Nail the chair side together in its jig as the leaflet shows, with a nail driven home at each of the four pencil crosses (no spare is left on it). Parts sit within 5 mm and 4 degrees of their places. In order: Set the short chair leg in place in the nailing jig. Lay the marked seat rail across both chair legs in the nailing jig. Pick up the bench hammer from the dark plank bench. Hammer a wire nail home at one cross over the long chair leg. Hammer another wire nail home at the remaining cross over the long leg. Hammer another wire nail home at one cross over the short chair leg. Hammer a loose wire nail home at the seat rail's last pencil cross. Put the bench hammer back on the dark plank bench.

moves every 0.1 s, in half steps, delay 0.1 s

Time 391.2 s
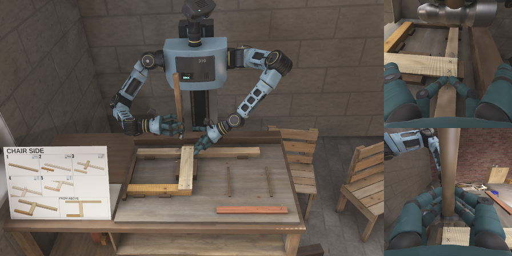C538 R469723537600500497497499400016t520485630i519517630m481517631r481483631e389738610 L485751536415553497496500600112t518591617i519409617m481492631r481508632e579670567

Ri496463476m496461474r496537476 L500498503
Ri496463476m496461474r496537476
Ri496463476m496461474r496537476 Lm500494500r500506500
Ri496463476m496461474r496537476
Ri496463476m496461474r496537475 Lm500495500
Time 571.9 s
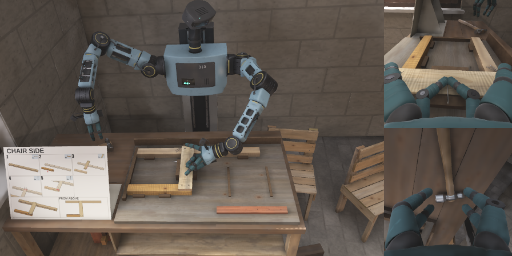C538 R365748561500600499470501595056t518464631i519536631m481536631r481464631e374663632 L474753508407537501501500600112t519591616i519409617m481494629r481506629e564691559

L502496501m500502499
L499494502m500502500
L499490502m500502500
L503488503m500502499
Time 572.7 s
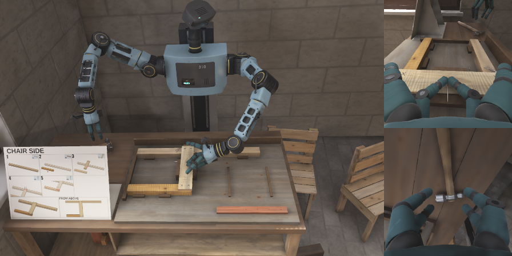C538 R365748561500600499470501595056t519464631i519536631m481536631r481464631e374663632 L476751508406535502502500600112t519591616i519409617m481493630r481507630e565690560

L540502503501500511500
L534502503499502510500
L530502502501502508500
L520500501
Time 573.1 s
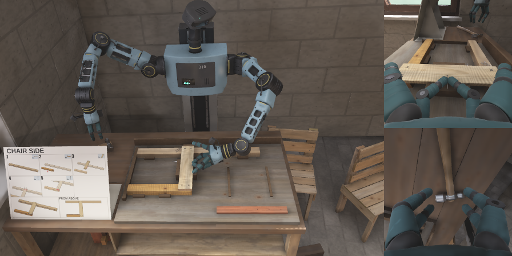C538 R365747561500600499470501595056t518464631i519536631m481536631r481464631e374663632 L483751508404529502502500600112t519591616i519409617m481493630r481507630e571694561

L510500501500500503500
L503498503
hold
hold
Lm500493501r500507501
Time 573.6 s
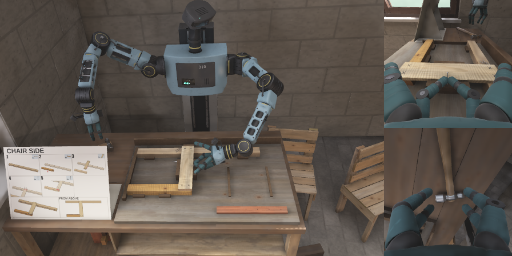C538 R365748561500600499470501595056t518464631i519536631m481536631r481464631e374663632 L484751508404527502502500600112t519591616i519409617m481493630r481507630e572694561

hold
Lr500506501
Lr500503501
hold
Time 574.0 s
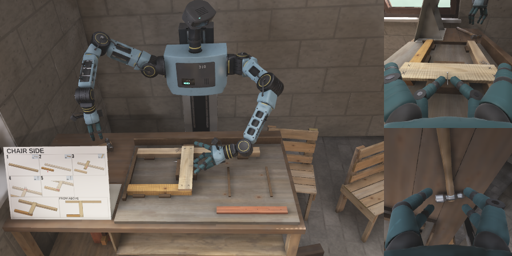C538 R365748561500600499470501595056t519464631i519536631m481536631r481464631e374663632 L484751508404527502502500600112t519591616i519409617m481486631r481514631e572694561

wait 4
L502502501
L504506501
L504510501500502500500
L504510501
L503508500
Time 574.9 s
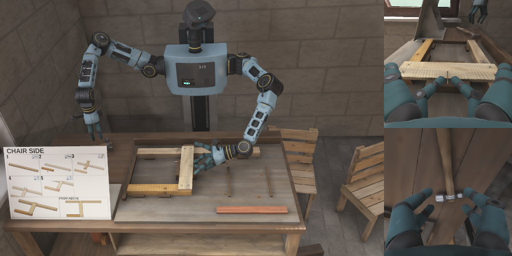C538 R365748561500600499470501595056t519464631i519536631m481536631r481464631e374663632 L484752508404527502502500600112t519591616i519409617m481486631r481514631e571695561

L502506501
L502506501
L502504501
L502502501
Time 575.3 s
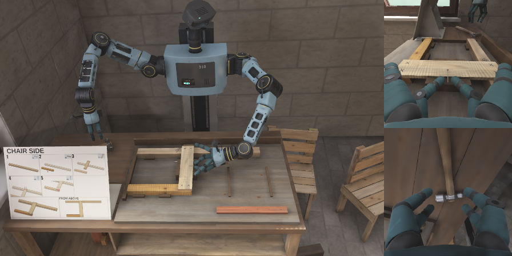C538 R365748561500600499470501595056t518464631i519536631m481536631r481464631e374663632 L484754507404528503503500600112t519591616i519409617m481486631r481514631e571696560

hold
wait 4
L502500501
hold
hold
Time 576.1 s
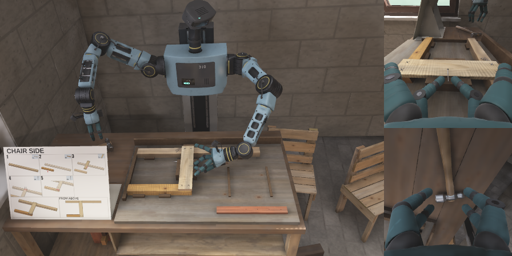C538 R365748561500600499470501595056t519464631i519536631m481536631r481464631e374663632 L484754507404528503503500600112t519591616i519409617m481487631r481514631e571696560

Lm500499500
Lm500506500r500493500
Lm500506501r500492500
Lm500506501
Lm500506501
Lm500507499
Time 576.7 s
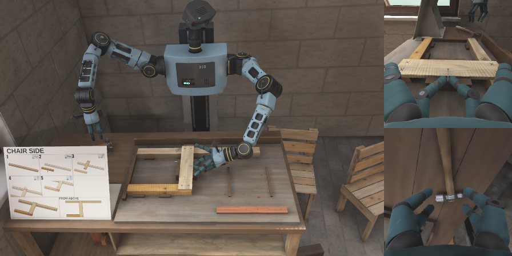C538 R365748561500600499470501595056t518464631i519536631m481536631r481464631e374663632 L484754507404528503503500600112t519591616i519409617m481491632r481508632e570696560

Lm500507498
Lm500506496
Lm500500498
Lm500494499
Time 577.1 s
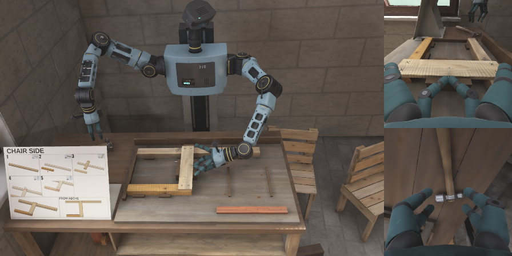C538 R365748561500600499470501595056t519464631i519536631m481536631r481464631e374663632 L484754507404528503503500600112t519591616i519409617m481495631r481508632e570696560

hold
Lm500493500
Lm500494500
Lm500496501
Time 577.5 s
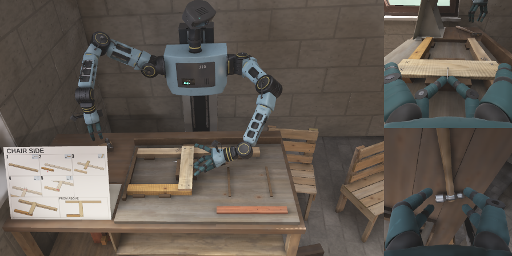C538 R365748561500600499470501595056t518464631i519536631m481536631r481464631e374663632 L484754507404528503503500600112t519591616i519409617m481490630r481507632e570696560

Lm500500502
Lm500506501
hold
Lm500507501
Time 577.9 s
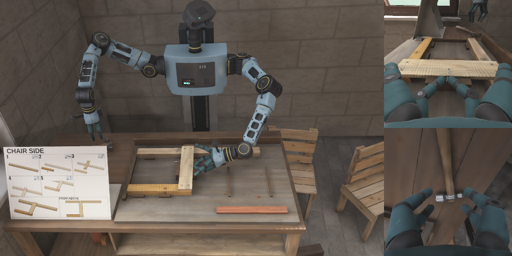C538 R365748561500600499470501595056t518464631i519536631m481536631r481464631e374663632 L484754507404528503503500600112t519591616i519409617m481488632r481507632e570696560

Lm500508499
Lm500508498
Lm500507496
Lm500501498
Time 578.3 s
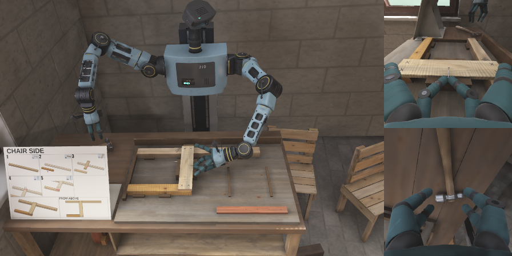C538 R365748561500600499470501595056t519464631i519536631m481536631r481464631e374663632 L484754507404528503503500600112t519591616i519409617m481494632r481507632e570696560

Lm500494499
hold
Lm500494499
Lm500494500
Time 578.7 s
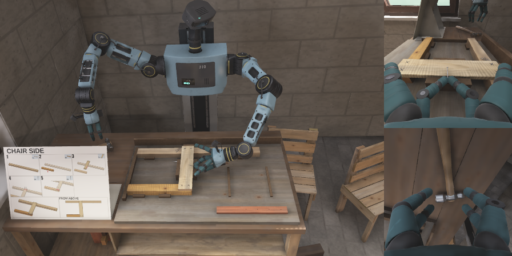C538 R365748561500600499470501595056t518464631i519536631m481536631r481464631e374663632 L484754507404528503503500600112t519591616i519409617m481491630r481507631e570696560

Lm500495501r500498499
Lm500498502r500499499
Lm500505501r500501498
Lm500506501r500503498
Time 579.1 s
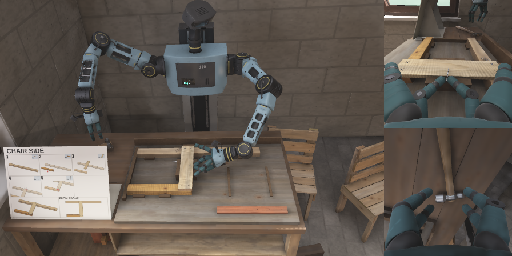C538 R365748561500600499470501595056t519464631i519536631m481536631r481464631e374663632 L484754507404528503503500600112t519591616i519409617m481487631r481506631e570696560

Lm500506501r500504499
Lm500507500r500505501
Lm500508498r500502501
Lm500507497r500499502
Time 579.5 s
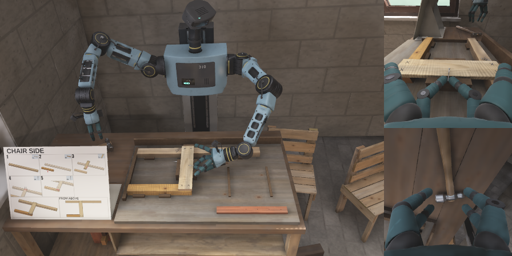C538 R365748561500600499470501595056t519464631i519536631m481536631r481464631e374663632 L484754507404528503503500600112t519591616i519409617m481492633r481509630e570696560

Lm500502497r500497501
Lm500495499r500494501
L502498501r500494500
Lm500493500r500494500
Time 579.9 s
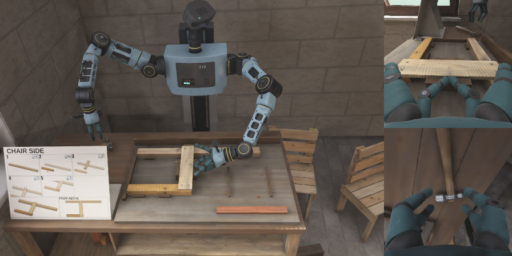C538 R365747561500600499470501595056t519464631i519536631m481536631r481464631e374663632 L484754507404528503503500600112t519591616i519409617m481495630r481508632e570696560

Lm500494501r500496499
Lm500499501r500500499
Lm500501501r500506499
Lm500504501
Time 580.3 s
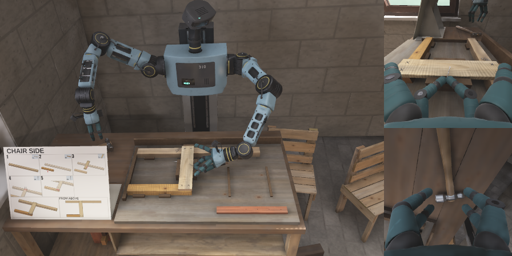C538 R365748561500600499470501595056t519464631i519536631m481536631r481464631e374663632 L484754507404528503503500600112t519591616i519409617m481489631r481504631e570696560

Lm500505500r500506499
L503498503m500506500r500503500
L503496503m500505499r500500501
Lm500503499r500498501
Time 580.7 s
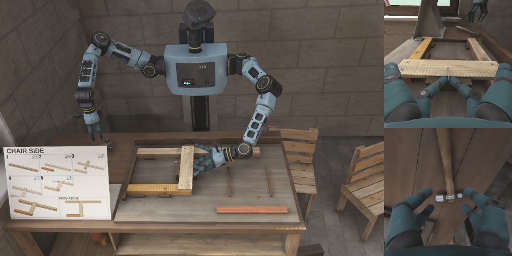C538 R365748561500600499470501595056t518464631i519536631m481536631r481464631e374663632 L484754507404528503503500600112t519591616i519409617m481494631r481510630e571696560

L502494501m500499500
Lm500497500
L502494501m500496500
hold
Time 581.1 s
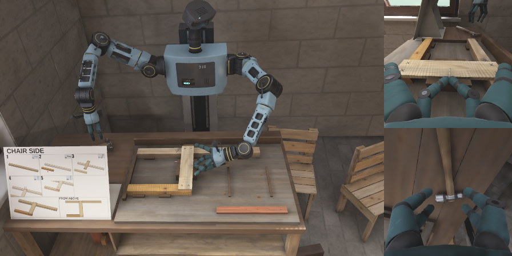C538 R365748561500600499470501595056t518464631i519536631m481536631r481464631e374663632 L484754507404528503503500600112t519591616i519409617m481495631r481508631e571696560

hold
L503496503
hold
hold
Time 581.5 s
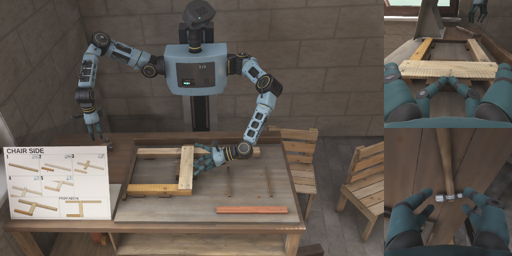C538 R365748561500600499470501595056t519464631i519536631m481536631r481464631e374663632 L484753507404528503503500600112t519591616i519409617m481492631r481508631e571696561

hold
Lm500494500r500506500
hold
hold
hold
